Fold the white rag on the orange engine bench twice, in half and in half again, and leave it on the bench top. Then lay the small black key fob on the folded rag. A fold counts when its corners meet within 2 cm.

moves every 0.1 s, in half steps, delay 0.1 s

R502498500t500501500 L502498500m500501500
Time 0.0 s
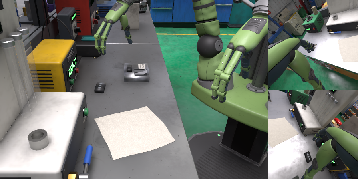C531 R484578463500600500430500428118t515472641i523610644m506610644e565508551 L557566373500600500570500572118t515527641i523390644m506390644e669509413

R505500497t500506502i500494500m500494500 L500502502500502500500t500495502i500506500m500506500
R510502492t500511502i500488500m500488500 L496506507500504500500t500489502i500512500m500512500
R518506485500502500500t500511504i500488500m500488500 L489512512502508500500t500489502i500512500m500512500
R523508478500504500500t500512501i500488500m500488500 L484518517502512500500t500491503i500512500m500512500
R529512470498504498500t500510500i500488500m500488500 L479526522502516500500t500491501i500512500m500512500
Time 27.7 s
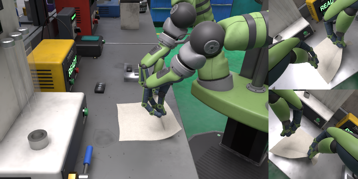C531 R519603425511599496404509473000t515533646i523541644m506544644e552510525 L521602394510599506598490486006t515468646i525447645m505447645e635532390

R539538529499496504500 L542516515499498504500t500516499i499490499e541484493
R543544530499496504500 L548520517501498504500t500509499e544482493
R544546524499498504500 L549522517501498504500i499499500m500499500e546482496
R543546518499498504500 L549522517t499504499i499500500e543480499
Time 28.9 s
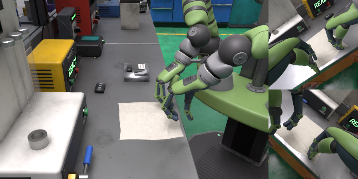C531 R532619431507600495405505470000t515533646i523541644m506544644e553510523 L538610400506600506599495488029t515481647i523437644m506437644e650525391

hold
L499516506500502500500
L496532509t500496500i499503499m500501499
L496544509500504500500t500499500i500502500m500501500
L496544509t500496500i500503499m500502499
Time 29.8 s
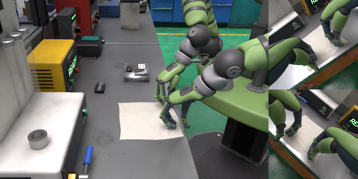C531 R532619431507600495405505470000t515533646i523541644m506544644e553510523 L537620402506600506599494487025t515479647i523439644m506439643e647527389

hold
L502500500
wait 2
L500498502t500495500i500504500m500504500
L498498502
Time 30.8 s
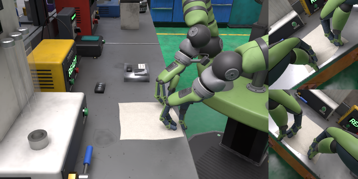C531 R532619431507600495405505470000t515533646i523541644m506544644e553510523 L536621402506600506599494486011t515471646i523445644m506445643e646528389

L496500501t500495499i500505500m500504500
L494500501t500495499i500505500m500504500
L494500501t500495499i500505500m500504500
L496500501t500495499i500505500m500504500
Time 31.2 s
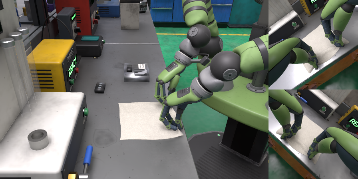C531 R532619431507600495405505470000t515533646i523541644m506544644e553510523 L535621402506600506599494486000t515464646i523451644m506450643e645528389

L498500502t500495499i500505500m500504501
Lt499500500i499506500m500504501
Li499501499m500505500
R500496502 L500498502t500496500i499504498m500501499
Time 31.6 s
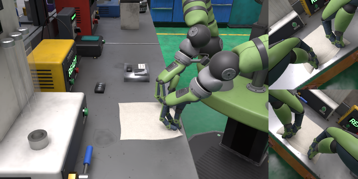C531 R532619431507600495405505470000t515533646i523541644m506544644e553510523 L535621402506600506599495487000t515466646i524454645m506454644e644528389

R496484501500502500500 L496480501t500489499i498505497m500501498
R487468501500504500500 L488458499t501484499i498508497m500502498
R471442500 L472430498
R455424498500502498500 L455416498498500498500t501487498
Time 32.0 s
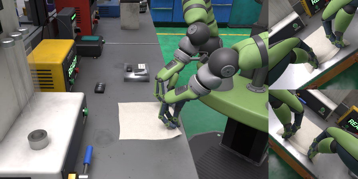C531 R530616431507600495404505472000t515533646i523541644m506544644e554510525 L533616402506600506599495487000t515463646i523455644m506451644e644528390

R435420496501502496500 L435418496499500496500
R421428497501500494500 L423428495499500494500
R425448498501500494500 L425448496499500494500m500505498
R439464499501500494500 L439464497t501487499
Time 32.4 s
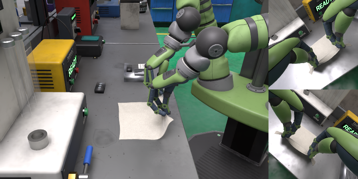C531 R519604430510599496404508472000t515533646i523541644m506544644e553509529 L522604401509599506599492486000t515463645i523455644m506452644e635531392

R463480500 L464480498498500498500
hold
hold
R500498500 Li498507496
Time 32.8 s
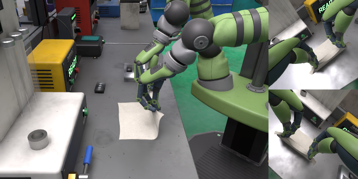C531 R514602430511599496404510472000t515533646i523541644m506544644e553510529 L517602400511599505599490486000t515463646i523455644m506451644e630533393

L502498500
hold
R492502500 L492502500
R475508501500498498500 L475508501500498498500
R449518501 L453518500
R426530500501496496500e459520481 L431530499499496496500
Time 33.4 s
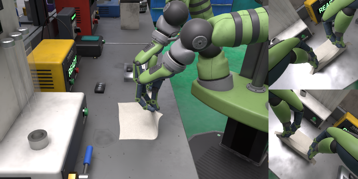C531 R512602430512599496405510472000t515533646i523541644m506544644e551511528 L515602400511599506599490487000t515463646i523455644m506451644e626535393

R414540499501496496500 L418540498499496496500
R416548498501496496500 L419548496499496496500
R427550498501498496500 L429550497
R441550497 L444550496498500498500
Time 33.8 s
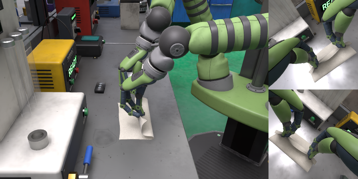C531 R499609429515599497405513470000t515533646i523541644m506544644e543515524 L502609400514599506599487489000t515463646i523455644m506451644e612545397

R455544498 L458546497
R469538499 L470540497
R482528500t501511499i498494497m499497498 L482528500t501489499i498506497m500504498
Rt501502500i500504498m500504499 L490516500t500499500i500498499m500498499
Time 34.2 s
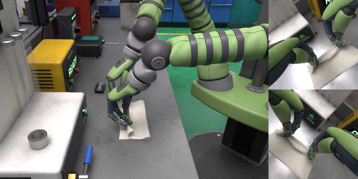C531 R491617429515599498406514470000t515533646i523541644m506544644e539517520 L495617399515599505598486489000t515463646i523455644m506451644e605552398

R498506502t500493501i502513500m500512500 Lt500511501i501489500m500492500
Rt500488501i500514500 Lt500515501i500487500m500490500
Ri500513501m500511501 Lt500514501m500491501
Rt500494500m500506500 Lt500507500m500496500
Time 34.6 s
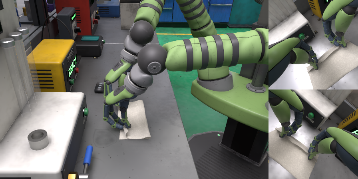C531 R490618429515599497406514470013t515526647i524554644m506555644e539518520 L493618399515599505598486489015t515473647i524444643m506443644e605553399

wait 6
R502496498
hold
hold
hold
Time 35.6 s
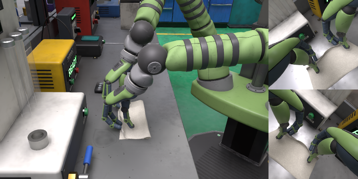C531 R490618429515599497406514470022t515522647i524559644m506559644e539518520 L493618399514599505598486489022t515478647i523441644m506441644e605553399

hold
R492486500t500497500i499503500m500503500 L492486500
R484472498t500494500i499506500m500506500 L484470498
R485448493499500504500 L489446502501500504500
R495434487498496508500 L507428506500498508500
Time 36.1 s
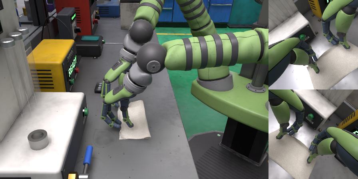C531 R489616429515599497406514470027t515520647i523562644m506562644e539518520 L492617399515599505598486489022t515478647i523441644m506441644e604554400

R507440479498484508500 L544426516500494510500e563432483
R512460472501470506500 L580434526498488510500
R516482465501458504500 L611448535496484507500
R518494457502452502500 L628458541497482505500
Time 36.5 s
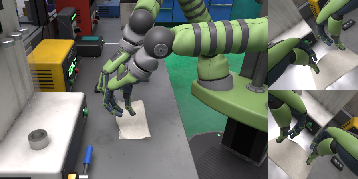C531 R489607425512599498409510461033t514517647i523565644m506565644e540517521 L498605402509599505599491493022t515478647i523441644m506441644e616540398

R519500453502450500500 L636462544497482505500
R521500449504450501500 L640464543497482505500
R522502447504450501500 L640466543497480503500
R522502447503450503500 L640466545497480503500
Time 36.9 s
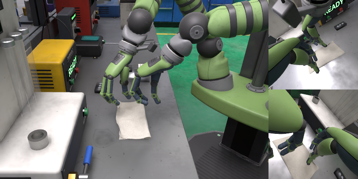C531 R491607418511599504423511437033t515517647i523565644m506565644e536520518 L519599408505600504600495503022t515478647i523441644m506441644e638522402

R522504447502448500500 L639464547495480503500
R522504447502448500500 L637464547495482503500
R521504449502448500500 L634464544495482503500
R521504449502450500500 L624468540497484503500
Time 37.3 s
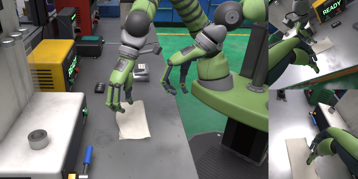C531 R495608410509599508444512418033t515517647i523565644m506565644e530525514 L541593416502600502599498514022t515478647i523441644m506441644e660510412

R521502449504450501500e455548470 L603474533497486503500
R522502447504450501500 L578480526498490502500
R522502447504448501500 L548488517
R522504447502448500500 L525492508
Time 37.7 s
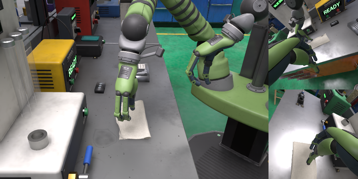C531 R497609402506599512466513407033t515517647i523565644m506565644e525530510 L556589420500600500598500521022t515478647i523441644m506441644e673507417

R519504451502450500500
R521504453502452500500
R519502461502458500500
R515500469502466500500
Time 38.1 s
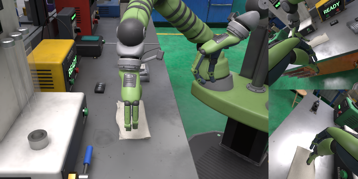C531 R500610393501599515497515401033t515517647i523565644m506565644e519540501 L559589421500600500598500522022t515478647i523441644m506441644e676507418

R511500480
R506498489500490500500
hold
R502498500
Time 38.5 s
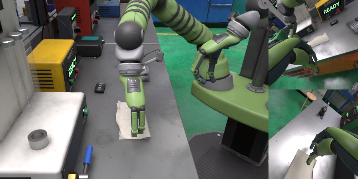C531 R502610390499599516508516402033t515517647i523565644m506565644e518543498 L559589421500600500598500522022t515478647i523441644m506441644e676507418

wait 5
R500498502
hold
hold
hold
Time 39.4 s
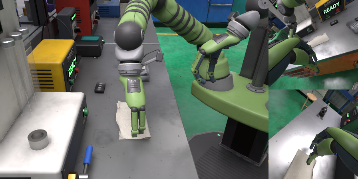C531 R502610390499599516509516402033t515517647i523565644m506565644e517543498 L559589421500600500598500522022t515478647i523441644m506441644e676507418

R502516500
R502534500
R502546500
R500544502
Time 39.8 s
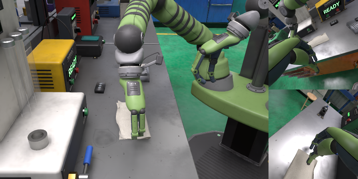C531 R502614390499599516509516402033t515517647i523565644m506565644e517544498 L559589421500600500598500522022t515478647i523441644m506441644e676507418

R500538500
R502534502
R502522500
hold
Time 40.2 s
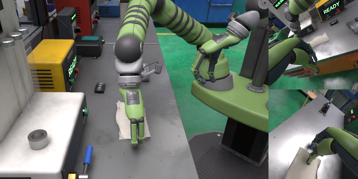C531 R501620390499599516509516402033t515517647i523565644m506565644e516546498 L559589421500600500598500522022t515478647i523441644m506441644e676507418

hold
Ri501501500
Ri501502500
hold
Rt500504500i500496500m500495500
R503500505
R503500507t500504500m500495500
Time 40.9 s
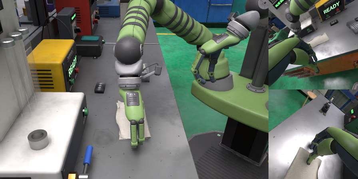C531 R501620390499599515508515402029t515518647i523563643m506563644e516546498 L559589421500600500598500522022t515478647i523441644m506441644e676507418

R502500509t500504500i500496501m500495500
R500498508t500504500m500495500
R500498508t500504500i500496501m500495500
R500500508t500504500i500495500m500495500
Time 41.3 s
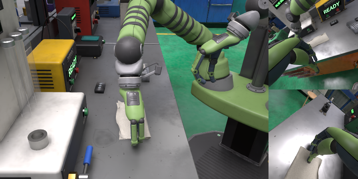C531 R501621391499599515509515402020t515522647i523558644m506557644e516545499 L559589421500600500598500522022t515478647i523441644m506441644e676507418

R500500508t500504500i500495500m500495500
R500500508t500504500i500495500m500495500
R500498508t500504499i500495500m500495500
R502498509t500504499i500495500m500495500
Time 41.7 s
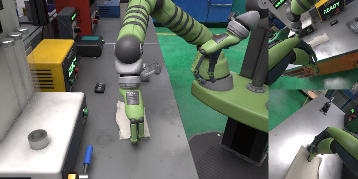C531 R501621392499599515509515402009t515527647i523551644m506551644e515545500 L559589421500600500598500522022t515478647i523441644m506441644e676507418

Rt500504500i500495500m500495500
R503498507t500505500i500495500m500495500
R501498506t500505500i500495500m500495500
R501498506i500494499m500495499
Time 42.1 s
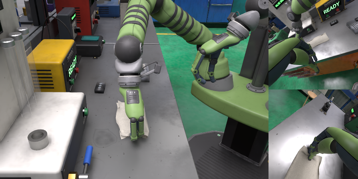C531 R501621393499599515509515402001t515530646i523546644m506545644e515544501 L559589421500600500598500522022t515478647i523441644m506441644e676507418

Rt500503500i499497499m500498499
Rt501509500i498495497m499497498
Rt501514499i497493496m499495497
R501490504496500501500t501515499i498492496
R502472511488500499500
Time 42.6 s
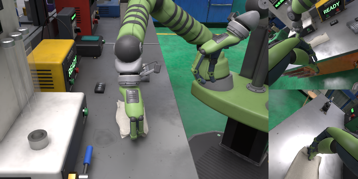C531 R501621393499599515509516402000t514530646i523545644m506544644e515544501 L559589421500600500598500522022t515478647i523441644m506441644e676507418

R500452518478500499500e495482558
R499432531470500497500e494476585
R498424547462500498500
R496420563456500496500
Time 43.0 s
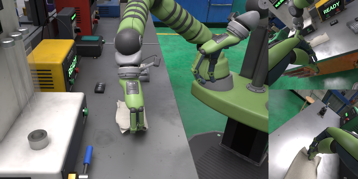C531 R501613396500600503509503400000t514531646i524544644m506544644e515540513 L559589421500600500598500522022t515478647i523441644m506441644e676507418

R495430577454500496500
R493444587454500496500
R494460583460500495500e501506635
R495472571468500497500e503512609
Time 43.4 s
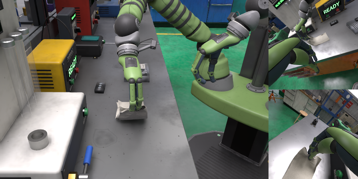C531 R500602406501598478509478403000t514531646i524544644m506544644e515538537 L559589421500600500598500522022t515478647i523441644m506441644e676507418

R497482549478500497500e500512574
hold
hold
hold
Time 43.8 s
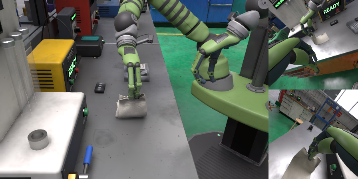C531 R499599413503594466508466406000t514531646i524544644m506544644e516539546 L559588421500600500598500522022t515478647i523441644m506441644e676506418

hold
hold
R500504520492500498500
R497512540484500499500
R492526572472500498500
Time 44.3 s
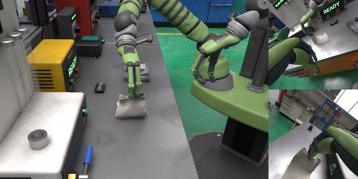C531 R499599414503594465508465407000t514531646i524544644m506544644e515540547 L559589421500600500598500522022t515478647i523441644m506441644e676506418

R490534590464500496500
R489544596460500495500
R491546588462500498500
R493544570467500499500
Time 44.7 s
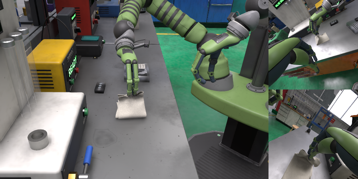C531 R498606427505585447507447415000t514531646i524544644m506544644e510562572 L559589421500600500598500522022t515478647i523441644m506441644e676506418

R497538551476500499500
R499524531484500498500
hold
R503504505
